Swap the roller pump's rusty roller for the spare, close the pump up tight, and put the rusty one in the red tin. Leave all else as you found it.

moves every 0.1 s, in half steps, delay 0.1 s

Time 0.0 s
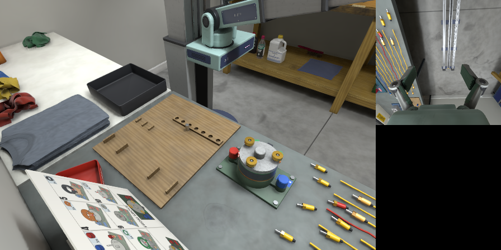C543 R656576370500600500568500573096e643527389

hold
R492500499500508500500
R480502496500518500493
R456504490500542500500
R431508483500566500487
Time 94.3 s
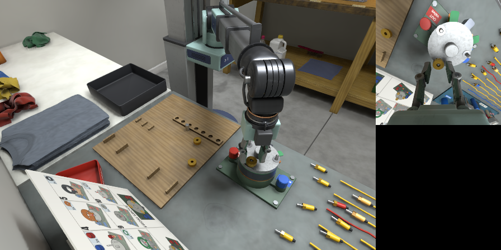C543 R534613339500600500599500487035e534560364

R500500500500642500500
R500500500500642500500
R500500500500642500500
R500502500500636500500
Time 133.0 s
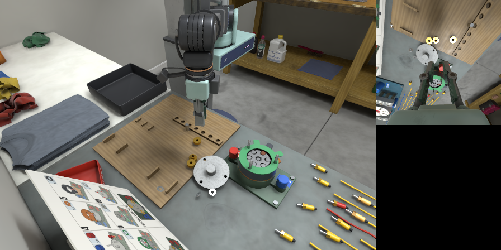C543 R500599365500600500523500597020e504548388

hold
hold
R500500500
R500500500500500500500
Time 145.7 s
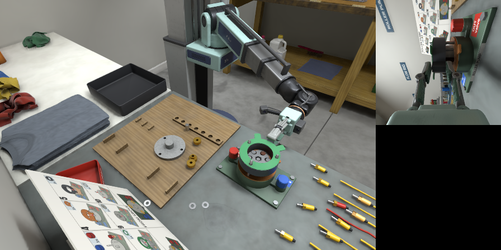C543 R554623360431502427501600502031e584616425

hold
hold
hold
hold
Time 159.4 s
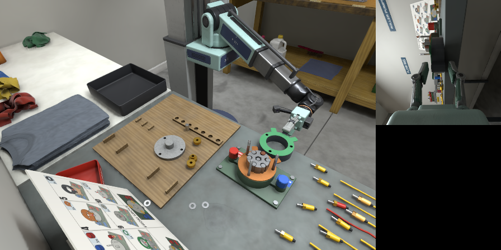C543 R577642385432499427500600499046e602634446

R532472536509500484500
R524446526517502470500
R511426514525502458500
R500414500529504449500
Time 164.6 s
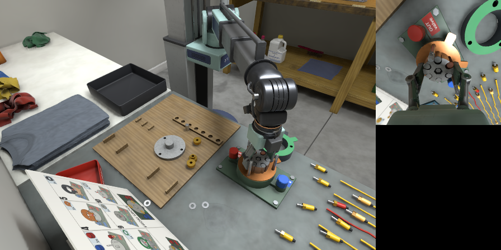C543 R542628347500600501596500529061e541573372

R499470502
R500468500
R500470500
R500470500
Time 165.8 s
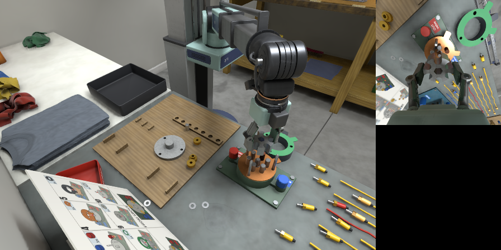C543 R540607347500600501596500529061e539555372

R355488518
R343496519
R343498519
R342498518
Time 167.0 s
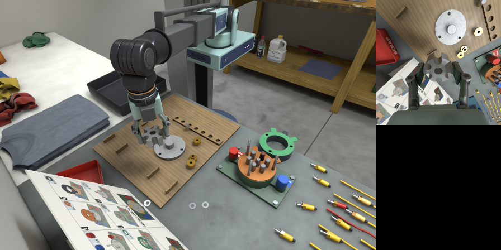C543 R466607356500600501596499530061e474555379

R442626508
R470624504
R488600502
R497570501
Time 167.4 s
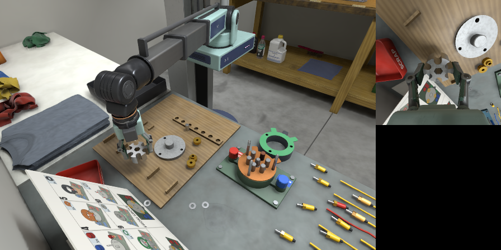C543 R454627358500600501596499529061e463572380

R500544500
R502526501
R500516500
R500508500498500499511
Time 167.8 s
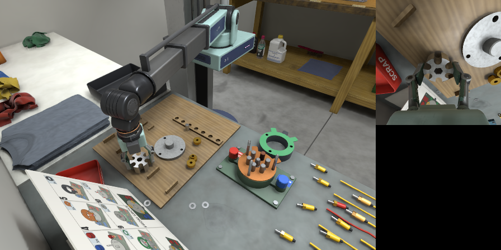C543 R453637358500600501596500529061e463581380

R500502500
hold
hold
hold
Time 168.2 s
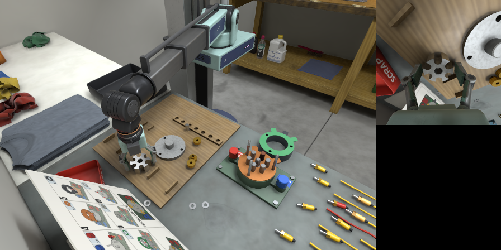C543 R453638358500600500596500529073e463582381

hold
R500486500
R500470500
R500448500500502500500
R502434501500506500492
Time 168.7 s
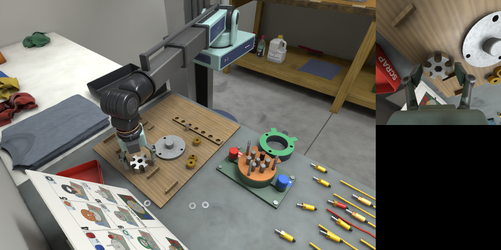C543 R453635358500600500596500529073e463581381

R511410500500518500500
R527390499500530500484
R560384498502542501500
R594394495502548501494
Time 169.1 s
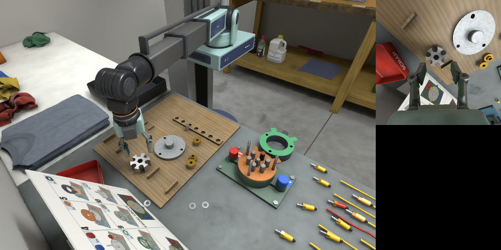C543 R456620358500600500598500519057e464569381

R625424493500550500500
R647456494500546500494
R657482494500544500500
R662494494500542500495
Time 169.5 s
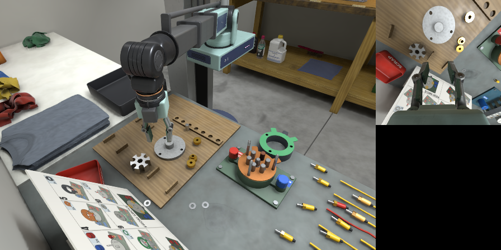C543 R476608357500600500600500491044e481556380

R663498492500542500500
R663500492501540498494
R663500492501540498500
R662500494501540498494
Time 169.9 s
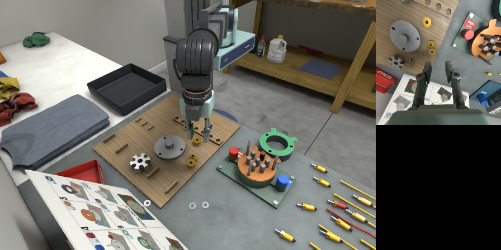C543 R504607355500600500595501467032e505555379

R662500494500540500500
R660500493500540500495
R654504493498540499500
R640510493498538499500
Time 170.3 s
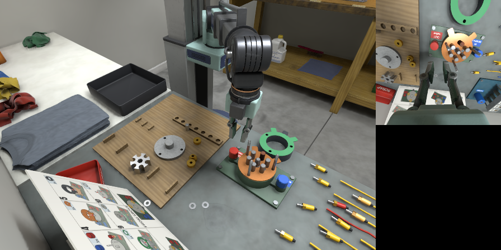C543 R531607354499600501584501446021e529555379

R603522495499530497500
R563530497501522498500
R527526499
R509516500500506500497
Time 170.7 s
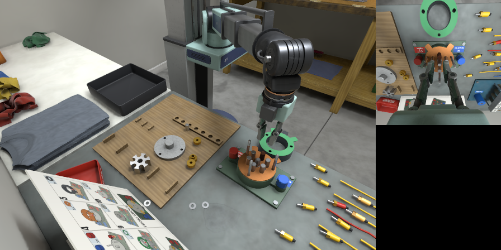C543 R547611353500600500574500433021e545558378

hold
hold
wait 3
R500508500
R499518502
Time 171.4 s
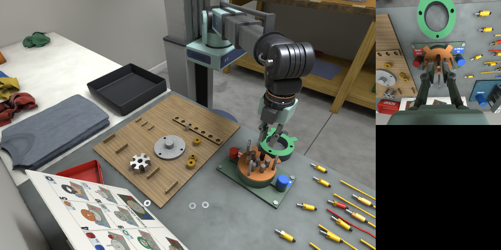C543 R548612353500600500573500432018e547560378

R499530502
R499536502
R500540500
R500540500
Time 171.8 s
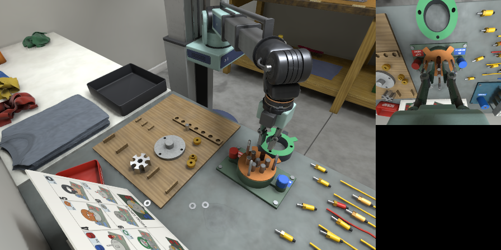C543 R548616354500600500573500432018e546563378

R500538500
R500534500
R500530500
R500528500
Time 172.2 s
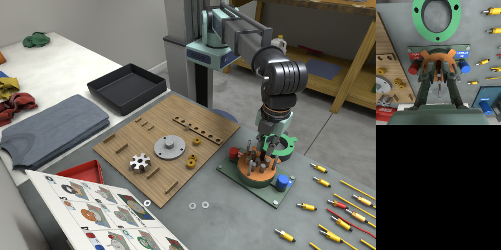C543 R548623354500600500573500432018e546570378

R500526500
R500522500
R500516500
hold
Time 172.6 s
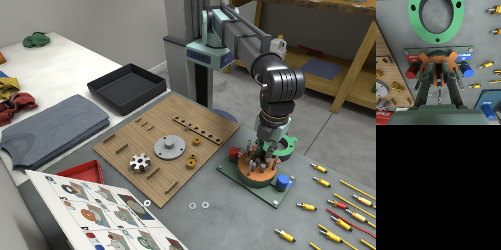C543 R548627354500600500573500432018e546573378

R500504500
hold
R500500500500498500490
R500500500
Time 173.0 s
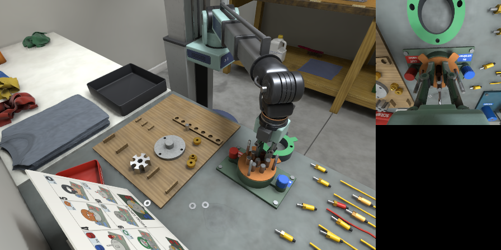C543 R548628354500600500573500432018e546574378

hold
hold
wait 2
R500488500
R500476500
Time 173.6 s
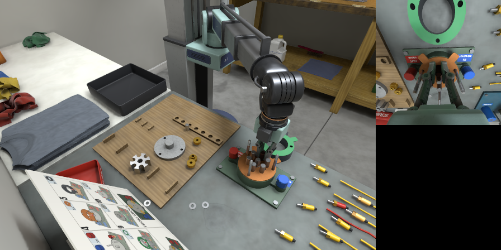C543 R548628354500600500574500432013e546574378

R500464500
R500456500
R500448500
R500440500
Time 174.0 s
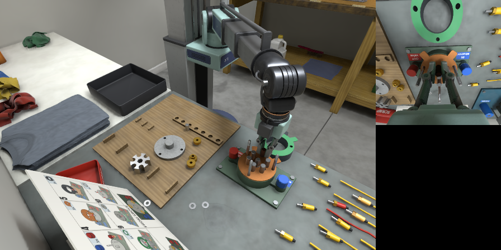C543 R548622354500600500574500432013e546568378

R500428500
R494420499
R468424503
R432438510500498500500
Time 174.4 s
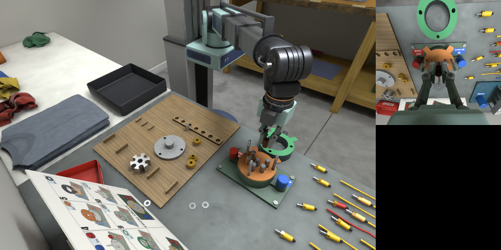C543 R547612354500600500574500432013e546560378

R391464516500494500500
R360486520500492500500
R345500524500492500500
R341506525500492500500
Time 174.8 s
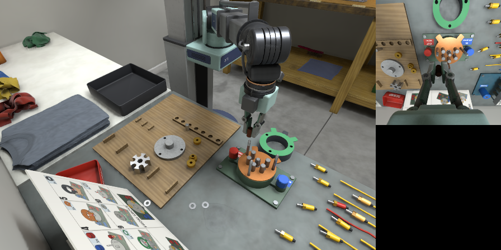C543 R532604356500600500575500434013e533553380

R338506526500492500500
R339506524500492500500
R339506524502492501500
R339506524501492503500
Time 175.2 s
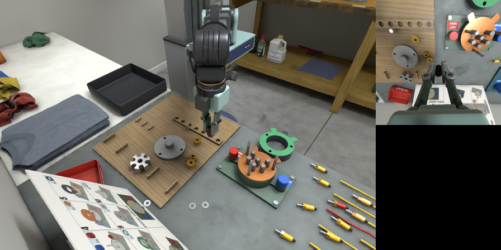C543 R506605360501600500578499438013e509554384

R339508524501492503500
R339508524499492502500
R339508519500492500500
R339510515500492500500
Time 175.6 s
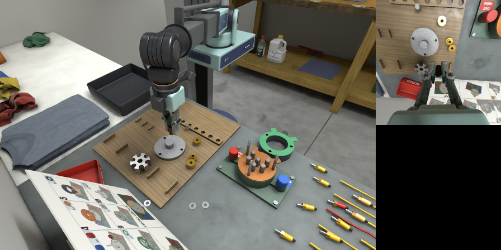C543 R479606364500600500581500442013e486555387

R339516504500492500500
R341522494499492502500
R343530480499494502500
R347536466499494502500
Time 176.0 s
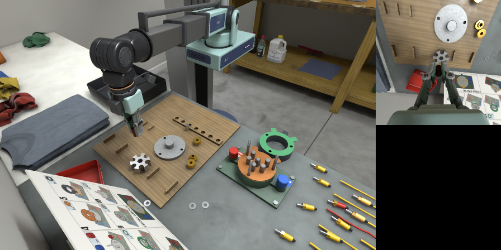C543 R452609365501600500584500445013e462556387

R354544450
R361548438500496500500
R374552428
R389554423
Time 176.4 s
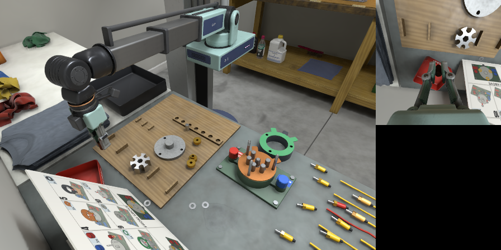C543 R427615358500600500585500448013e439562379

R417544435
R445534452
R470518474
hold
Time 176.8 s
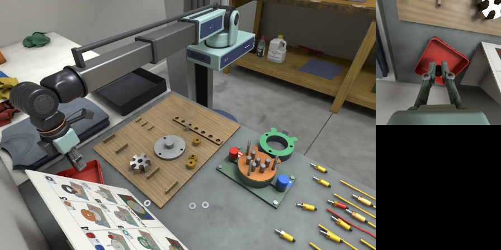C543 R411623347501600500586500448013e424569368

hold
hold
hold
R501512498
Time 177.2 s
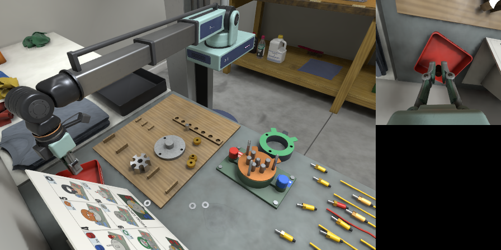C543 R409624345500600500586500448013e422570366

R501528498
R500550500
R500564500
R499562502
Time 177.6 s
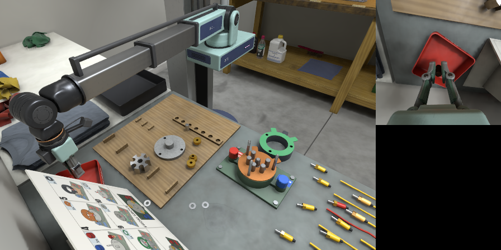C543 R409630345500600500586500448013e422573366

R500552500
R500538500
R500526500
R500514500
